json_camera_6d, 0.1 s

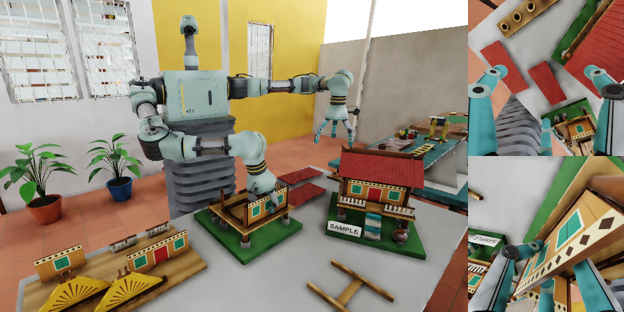R 113 172 756, 28 86 42, -61 -18 77, 2, tips 0 -11 146, 4 5 145, -7 5 145. L 429 -71 990, 2 94 33, 61 25 -76, 134, tips 0 75 147, 65 -38 147, -65 -37 147. Base. Camera 530, -2 -94 -33
{"right": {"position": [0.113, 0.172, 0.756], "rotation": [-0.741, 0.476, -0.473, -0.608, -0.178, 0.774], "gripper": 0.002, "thumb": [0.000, -0.011, 0.146], "index": [0.004, 0.005, 0.145], "middle": [-0.007, 0.005, 0.145]}, "left": {"position": [0.429, -0.071, 0.990], "rotation": [0.795, -0.219, 0.566, 0.607, 0.249, -0.755], "gripper": 0.134, "thumb": [0.000, 0.075, 0.147], "index": [0.065, -0.038, 0.147], "middle": [-0.065, -0.037, 0.147]}, "base": [0.000, 0.000, 0.000]}

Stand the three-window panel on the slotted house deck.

{"right": {"position": [0.114, 0.175, 0.758], "rotation": [-0.741, 0.476, -0.473, -0.608, -0.178, 0.774], "gripper": 0.000, "thumb": [0.000, 0.002, 0.139], "index": [-0.008, -0.005, 0.135], "middle": [0.005, -0.003, 0.137]}, "left": {"position": [0.429, -0.071, 0.990], "rotation": [0.795, -0.219, 0.566, 0.607, 0.249, -0.755], "gripper": 0.134, "thumb": [0.000, 0.075, 0.147], "index": [0.065, -0.038, 0.147], "middle": [-0.065, -0.037, 0.147]}, "base": [0.000, 0.000, 0.000]}
